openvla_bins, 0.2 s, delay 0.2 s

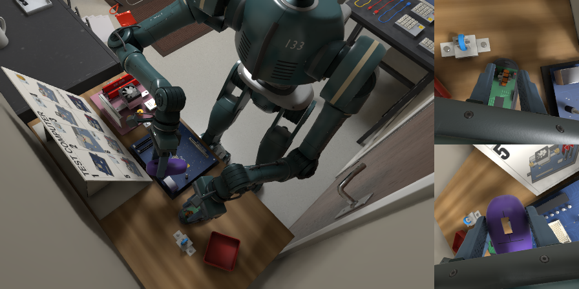R -168 61 816, -25 84 49, -39 -55 74, 55. L -80 197 841, -61 54 58, -36 -84 40, 33. Base. Camera 891, 10 -47 -88

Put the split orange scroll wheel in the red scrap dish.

128 128 128 128 128 128 105 128 129 130 128 128 128 42 128 128 128
